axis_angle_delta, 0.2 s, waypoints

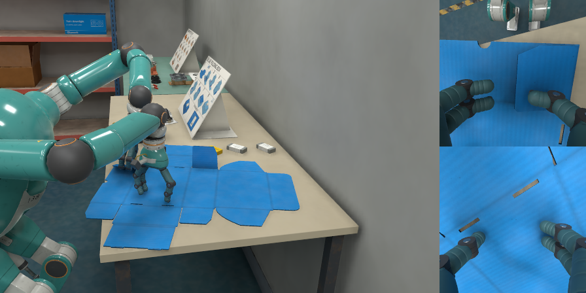R 517 -81 19, -1 1 -100, -87 49 1, 73, tips 0 -45 145, 12 43 147, -12 46 147. L 404 55 28, -17 -17 -97, -1 99 -17, 39, tips 0 26 129, 12 -30 131, -12 -30 131. Base. Camera 725 -1102 591, -2 93 -38, 100 4 3

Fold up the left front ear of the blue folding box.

right position: 0.0 -0.1 -1.4; rotation: -0.88 -0.47 -0.08 1.2; gripper: 7.6; thumb: 0.0 -0.1 -0.1; index: 0.0 0.1 0.0; middle: 0.0 0.4 0.0
left position: 0.2 -0.7 -1.2; rotation: -0.89 -0.46 -0.05 0.4; gripper: 4.3; thumb: 0.0 0.4 0.1; index: 0.0 0.0 0.0; middle: 0.0 0.0 0.0
base: 0.0 0.0 0.0
